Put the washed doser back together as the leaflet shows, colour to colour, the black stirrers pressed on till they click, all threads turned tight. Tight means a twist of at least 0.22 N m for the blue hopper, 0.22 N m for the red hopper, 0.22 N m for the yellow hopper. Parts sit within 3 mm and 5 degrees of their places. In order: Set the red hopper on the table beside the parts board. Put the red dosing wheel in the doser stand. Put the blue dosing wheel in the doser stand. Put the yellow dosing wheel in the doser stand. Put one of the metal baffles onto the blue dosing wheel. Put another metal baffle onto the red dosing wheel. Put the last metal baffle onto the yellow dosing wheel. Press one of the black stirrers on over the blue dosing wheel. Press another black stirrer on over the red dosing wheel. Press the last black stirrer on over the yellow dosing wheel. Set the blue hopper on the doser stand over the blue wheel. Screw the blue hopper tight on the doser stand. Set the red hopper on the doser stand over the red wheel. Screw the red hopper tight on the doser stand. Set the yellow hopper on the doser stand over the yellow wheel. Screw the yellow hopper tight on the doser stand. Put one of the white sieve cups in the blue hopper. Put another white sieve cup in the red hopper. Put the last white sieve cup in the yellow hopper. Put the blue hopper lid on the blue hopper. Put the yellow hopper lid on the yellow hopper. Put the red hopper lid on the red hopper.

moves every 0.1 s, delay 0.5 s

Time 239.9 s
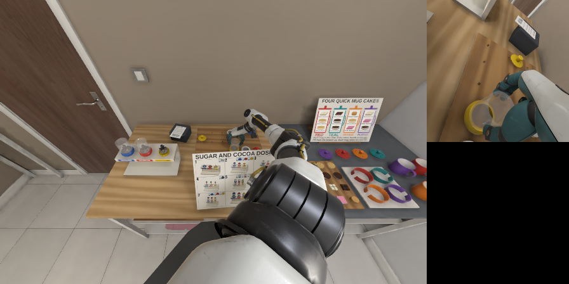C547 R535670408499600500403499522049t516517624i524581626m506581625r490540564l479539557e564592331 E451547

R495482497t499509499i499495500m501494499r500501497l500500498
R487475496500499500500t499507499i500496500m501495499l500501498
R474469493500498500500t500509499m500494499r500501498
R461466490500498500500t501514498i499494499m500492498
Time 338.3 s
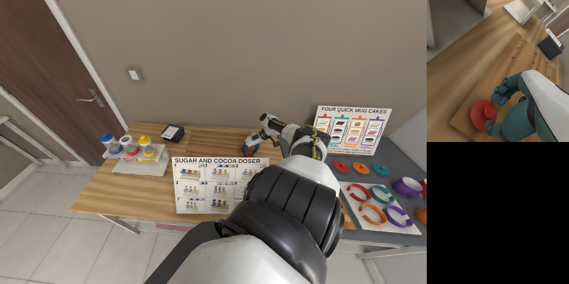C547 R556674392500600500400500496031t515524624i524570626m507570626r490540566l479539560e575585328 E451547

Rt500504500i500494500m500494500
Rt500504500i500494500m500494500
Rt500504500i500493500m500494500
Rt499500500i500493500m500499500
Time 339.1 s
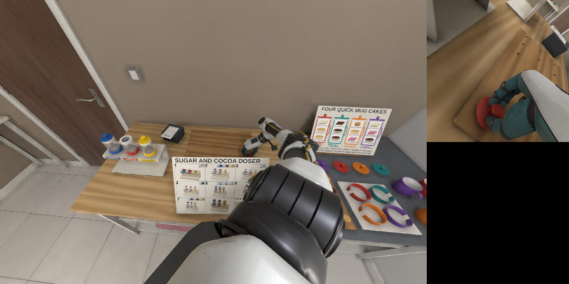C547 R556680392500600500400500496013t515531625i524559626m507559626r490540566l479539560e570591328 E451547

R499490498t501510497i499496499r500500497
R496484500i499495499m500495498r500500497l501500497
R491478504500499500500
R481474510i499494498r500500497
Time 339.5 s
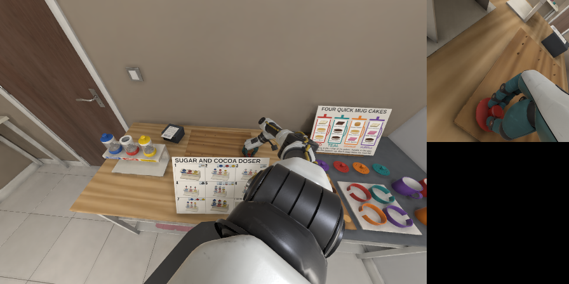C547 R556680392500600500400500496012t515530625i524557626m507558626r490540566l479539560e569591328 E451547

R466472516500500500500t501510498r500500497l500500498
R454472519500502500500l500500498
R447472519500503500500t501510497r500501497
R446472516500504500500t501511497l500501498
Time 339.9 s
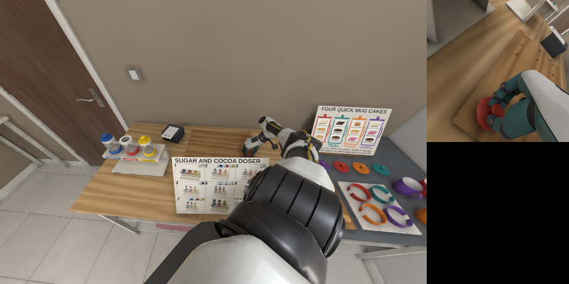C547 R555678392500600500400500496010t515533624i524557626m507558625r490540562l479539556e572589328 E451547

R447471513501504500500m500495498
R447470511501504500500r499501499
R447470508500504500500l500501499
R446469505500505500500m499494497r499501499
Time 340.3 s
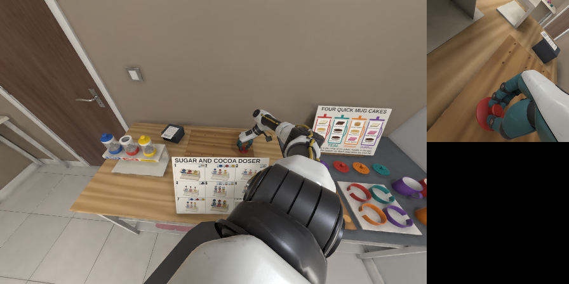C547 R544668398500600500400500496009t515532624i524557626m506557625r490540559l479539553e571586330 E451547

R446468503501505500500t501512496r500502499
R447467501501505500500i498494498l500501500
R447467499500505501500
R447467498500505501500i498493497
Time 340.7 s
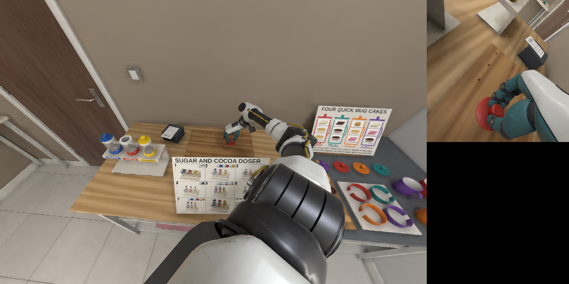C547 R524658404500600500400500501009t515532624i524557626m507557626r490541557l479540552e567588332 E451547

R447468496500506500500
R447467494500506500500
R448468492500507500500
R447469490501507500500
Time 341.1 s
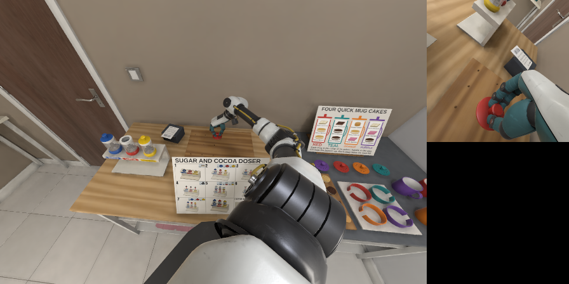C547 R503646405501600500400501508009t515533624i524557626m506557625r490543556l478541551e559593333 E451547

R447470488501507500500
R448471485500507500500
R447471483500507500500
R447474480500507500500
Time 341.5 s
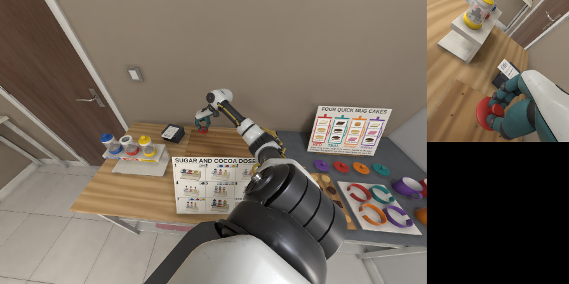C547 R482634404500600500401500516009t515533624i523557625m506557625r490543556l478542551e546599335 E451547

R447475478501507500500
R448479476500506500500
R447481475500506500500
R446486475500506500500
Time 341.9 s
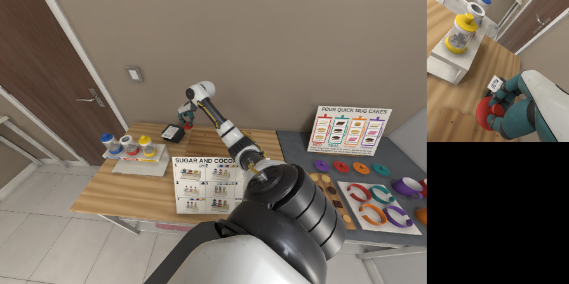C547 R464624401500600500403500524009t515533624i523557625m506557625r490543556l478542551e526603334 E451547

R445489476501506500500t500512497i499493498
R443494478501506500500
R442498481501507500500
R443503485500507500500
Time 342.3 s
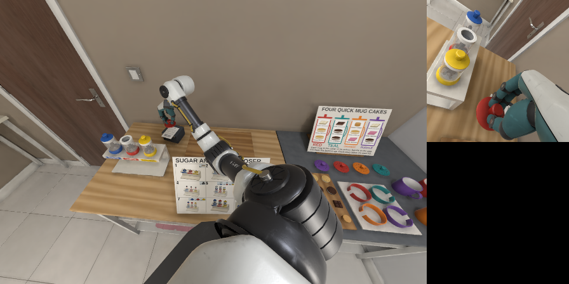C547 R444614393500600500406500533009t515533624i523557625m506557625r490543556l478542551e504604329 E451547

R443507487500506500500
R449514488501506500500
R457520490501505500500
R470523493501505500500
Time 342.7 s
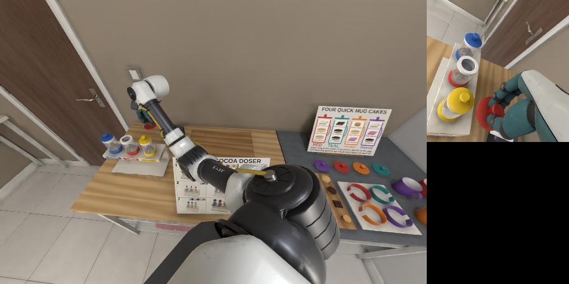C547 R420610383500600500409500542009t515533624i524557625m506557625r490543556l478542551e483600320 E451547

R483519497501504501500
R493514498
R498507499
hold
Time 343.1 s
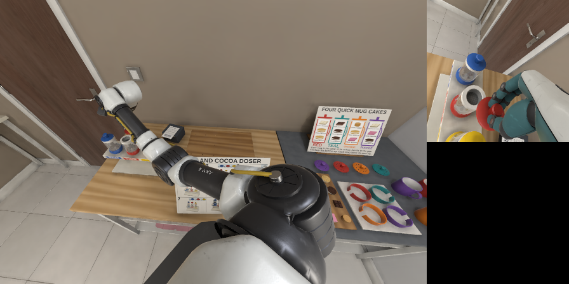C547 R398613378501600500413501550009t515533624i524557625m506557625r490543556l478542551e469591312 E451547

hold
hold
hold
hold
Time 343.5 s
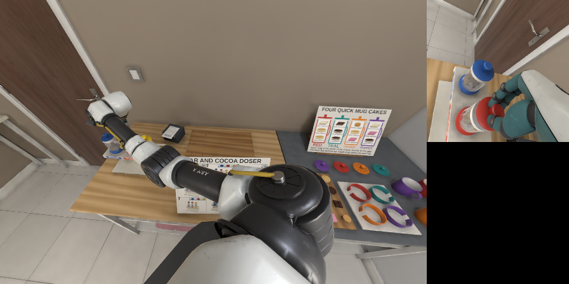C547 R389621376500600500416500554009t515533624i524557625m506557625r490543556l478542551e465588309 E451547

R502499499
hold
R502499499
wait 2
R500499498
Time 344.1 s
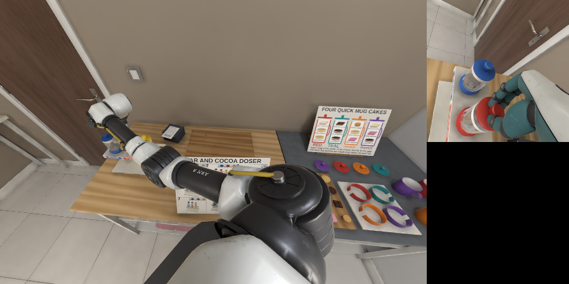C547 R389622376500600500416500554009t515533624i524557625m506557625r490543556l478542551e465589309 E451547

R500501498
R500503498
R500505498
R500505499
R500504499t500509497i499494498m500496498
R500502499t500503499i500498499m500499499
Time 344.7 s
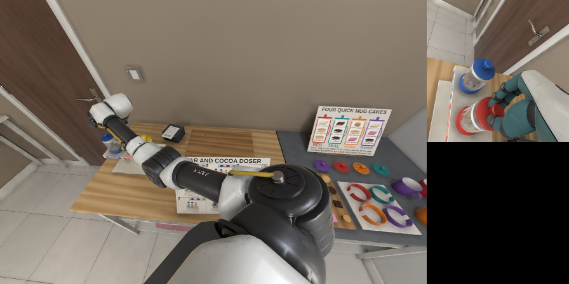C547 R389622376500600500416500554009t515533624i524557625m506557625r490543556l478542551e465589309 E451547

R501501498t500499500i500501500m500501500
Rt500497500i500504500m500503500
Rt500495500i500505500m500505500
Rt501490500i500512500m500511500r500498503l501498502
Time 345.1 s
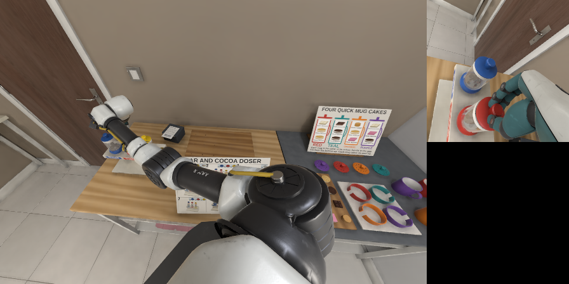C547 R389624376500600500416500554009t515533624i524557625m506557625r490543556l478542551e465590309 E451547

Rt501490500r500497504l501497503
Rt501492500i500506500m501506500r500499505l500499504
Rt500497500r500499503l500499503
R500494498t500503500r500500502l500500502
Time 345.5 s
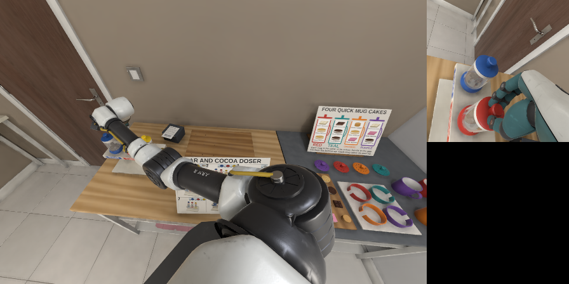C547 R389625376500600500416500554012t514532624i524558625m506559625r490543556l478542551e466590309 E451547

R500488498i499499500r500500502l500500502
R501480498500500500500t500504500r500500502
R503475498t500499500i500502500m500502500r500500502l501500502
R512470497t500487500i500514500m500514500r500500502l501500502
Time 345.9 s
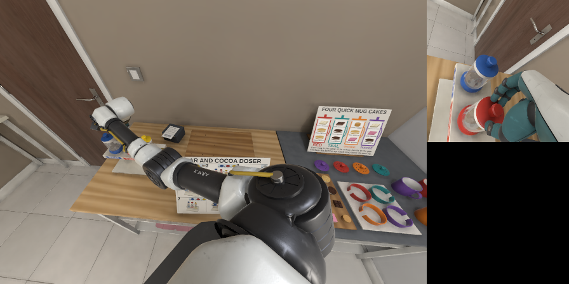C547 R389625376500600500416500554031t515523624i524569625m506568625r490541559l479539553e466590309 E451547

R524466495500499500500t500485500i500516500m500515500r500500502
R535466494r500500502l500500502
R541467496i500505500
R545470498
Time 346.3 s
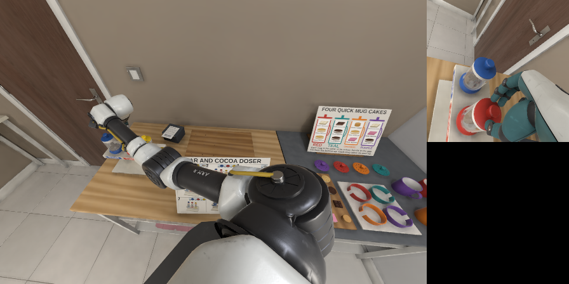C547 R389622376500600500416500554029t515524624i523568625m507569625r490541562l478540556e465589309 E451547

R548473500
R549480499
R551486499499501499500
R549493498
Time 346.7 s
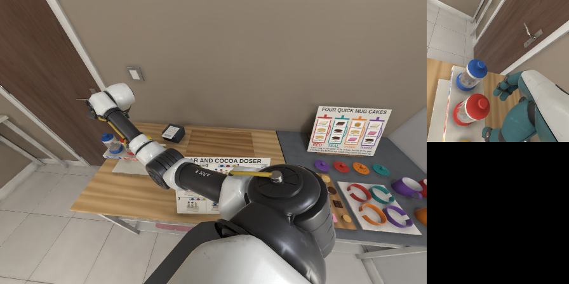C547 R397610375500600500415499553056t515511624i523583625m507583625r490541565l479539559e468593310 E451547

R547499497
R539502497
R530503497
R519501497
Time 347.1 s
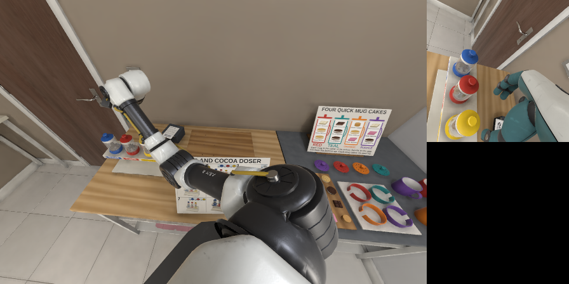C547 R415600376499600501415499553059t515510624i524584626m507584625r490541566l479539559e475599314 E451547

R511501497
R505499497
R502499498
hold
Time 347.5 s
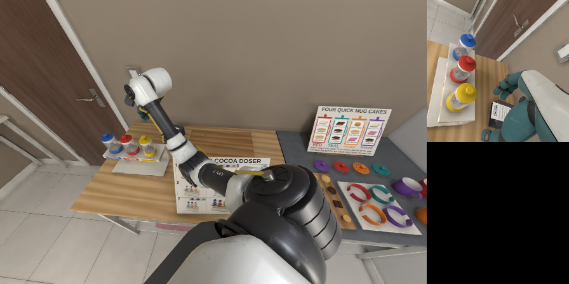C547 R433599376500600500416500554059t515509624i524584626m507584625r490541566l479539559e488606318 E451547

hold
hold
hold
hold
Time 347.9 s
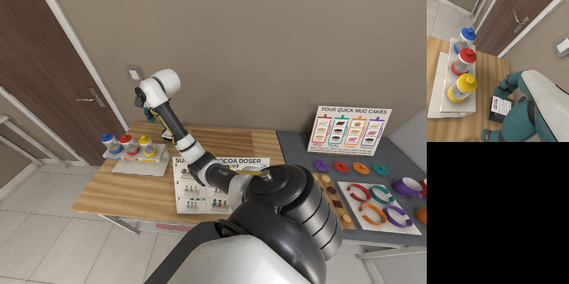C547 R438600375500600500416500554059t515509624i524584626m507584625r490541566l479539559e493608320 E451547

hold
hold
hold
hold
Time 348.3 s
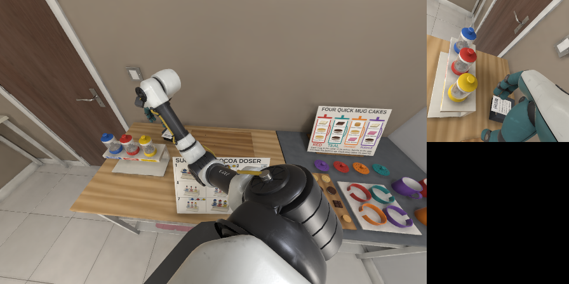C547 R439600375500600500416501554059t515509624i524584626m507584625r490541566l479539559e493608320 E451547

hold
hold
hold
hold
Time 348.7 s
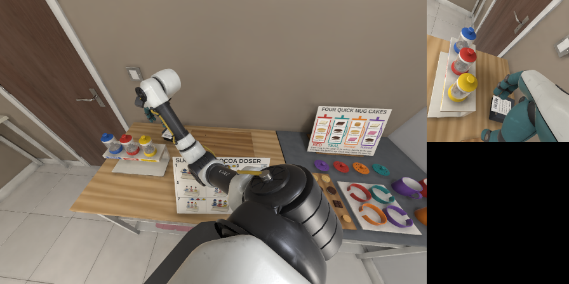C547 R439600375500600500416501554059t515509624i524584626m507584625r490541566l479539559e493608320 E451547

done
